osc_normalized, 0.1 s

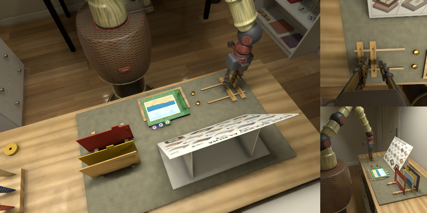R 463 462 69, 1 0 -100, 4 -100 0, 34. Base. Camera 943 12 831, -51 11 -85, 28 96 -4

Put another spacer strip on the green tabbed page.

[0.000, 0.001, -0.032, 0.000, 0.000, 0.000, 0.49, 0.000, 0.000, 0.000]
